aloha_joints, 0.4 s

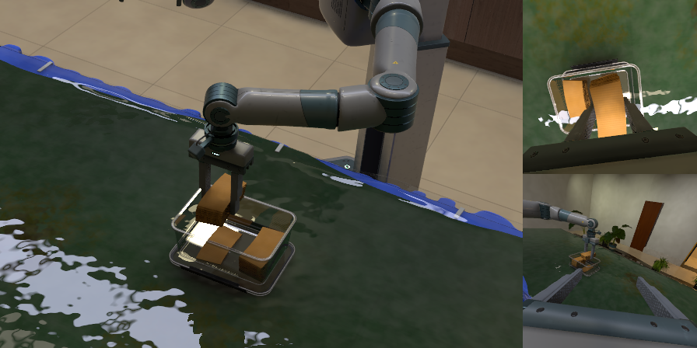R joints 50 20 -21 114 -99 75 -18, 616 8 1101, 24 93 -29, 97 -23 7, 128. L joints 93 70 -94 89 -89 89 67, 581 549 885, 0 0 -100, 74 -68 0, 58. Torso joints 632. Camera 968 1912 2137, -25 -73 -64, -95 29 5
[1.620, 1.215, -1.641, 1.559, -1.554, 1.547, 1.171, 0.46, 0.870, 0.351, -0.362, 1.984, -1.723, 1.306, -0.315, 1.00, 0.632]

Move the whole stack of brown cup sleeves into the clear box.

[1.527, 1.203, -1.662, 1.545, -1.584, 1.439, 1.171, 0.38, 0.870, 0.351, -0.362, 1.984, -1.723, 1.306, -0.316, 1.00, 0.632]
